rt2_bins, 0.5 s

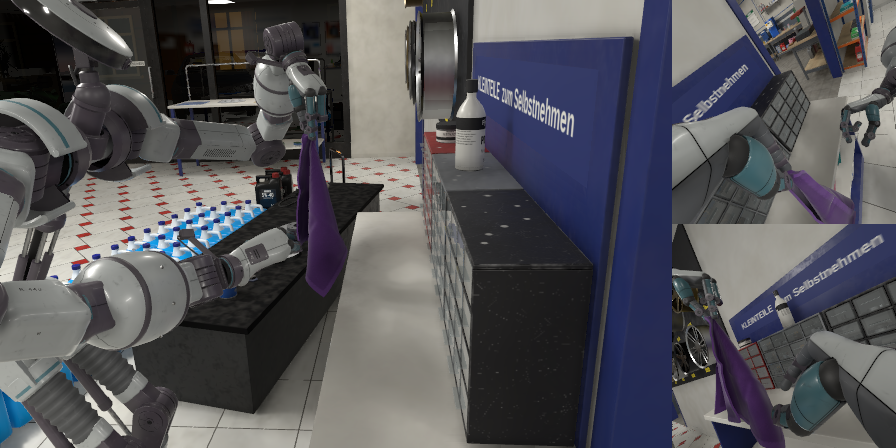R 515 -15 1007, 8 92 -39, 91 10 41, 12, tips 22 35 153, 23 80 155, 9 54 92. L 566 191 1232, 5 -4 -100, -67 74 -6, 0, tips 19 -46 154, 25 -67 156, 8 -56 78. Camera 765 -1116 1422, -11 95 -31, 99 10 -5

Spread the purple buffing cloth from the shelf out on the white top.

0 120 171 113 176 157 91 221 128 128 128 128 128 128 128 128 128 128 128 128 128 128 128 255 128 128 128 128 128 128 128 128 128
